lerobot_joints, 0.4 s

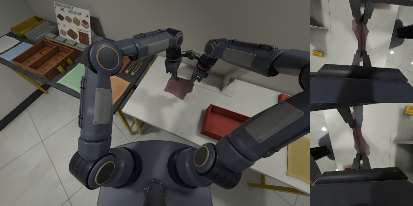R joints 24 26 34 98 -29 60 -44, 480 -204 258, 8 17 -98, 91 -42 0, 8. L joints -24 58 20 60 -23 74 -70, 513 -115 256, -8 -18 -98, -91 42 0, 8. Torso joints 561. Base. Head 0 60. Camera 40 -1 777, 50 0 -87, 0 -100 0
{"right_j1.pos": 24.0, "right_j2.pos": 26.1, "right_j3.pos": 34.1, "right_j4.pos": 98.0, "right_j5.pos": -29.1, "right_j6.pos": 59.5, "right_j7.pos": -44.1, "right_grip.pos": 7, "left_j1.pos": -24.1, "left_j2.pos": 58.4, "left_j3.pos": 19.7, "left_j4.pos": 60.2, "left_j5.pos": -22.8, "left_j6.pos": 74.2, "left_j7.pos": -69.6, "left_grip.pos": 7, "t1.pos": 560.5, "forward.pos": 0.0, "left.pos": 0.0, "turn_left.pos": 0.0, "pan.pos": 0.0, "tilt.pos": 59.9}

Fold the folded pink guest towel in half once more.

{"right_j1.pos": 24.0, "right_j2.pos": 26.1, "right_j3.pos": 34.1, "right_j4.pos": 98.0, "right_j5.pos": -29.2, "right_j6.pos": 59.5, "right_j7.pos": -44.0, "right_grip.pos": 5, "left_j1.pos": -24.1, "left_j2.pos": 58.3, "left_j3.pos": 19.6, "left_j4.pos": 60.2, "left_j5.pos": -22.8, "left_j6.pos": 74.2, "left_j7.pos": -69.6, "left_grip.pos": 5, "t1.pos": 560.5, "forward.pos": -0.1, "left.pos": -0.1, "turn_left.pos": 0.0, "pan.pos": 0.0, "tilt.pos": 59.8}
